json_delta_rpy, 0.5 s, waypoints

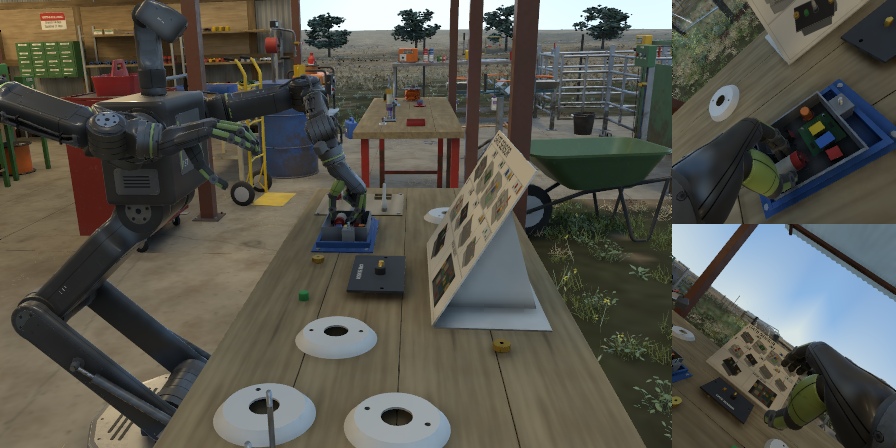R 329 -401 245, 67 19 -71, 69 18 70, 70, tips 15 5 125, 21 89 126, 4 89 125, -12 90 122, -27 91 108. L 472 0 32, -26 -4 -97, -97 1 26, 20, tips 15 -25 124, 23 -60 125, 7 -60 125, -10 -43 56, -22 -42 51. Base. Camera 636 -1460 460, -12 95 -29, 99 12 -3

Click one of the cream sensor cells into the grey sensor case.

{"right": {"position": {"x": 0.1, "y": -0.1, "z": 0.0}, "thumb": {"thumb_x": 0.2, "thumb_y": 0.2, "thumb_z": -0.4}, "index": {"index_x": -0.1, "index_y": 0.3, "index_z": -0.1}, "middle": {"middle_x": 0.0, "middle_y": -0.2, "middle_z": 0.0}, "ring": {"ring_x": 0.0, "ring_y": -0.2, "ring_z": 0.0}, "little": {"little_x": -0.1, "little_y": 0.4, "little_z": 0.1}}, "left": {"position": {"x": -0.8, "y": 0.4, "z": -10.2}, "rotation": {"roll": 0.2, "pitch": 0.2, "yaw": 0.0}, "grip": 0.05, "thumb": {"thumb_x": 1.5, "thumb_y": -17.7, "thumb_z": -4.6}, "index": {"index_x": -0.6, "index_y": 7.4, "index_z": -1.8}, "middle": {"middle_x": -1.0, "middle_y": 5.3, "middle_z": -2.3}, "ring": {"ring_x": -0.1, "ring_y": -0.2, "ring_z": -0.1}, "little": {"little_x": 0.5, "little_y": 0.4, "little_z": 0.3}}, "base": {"forward": -0.1, "left": -0.2, "turn_left": 0.0}}
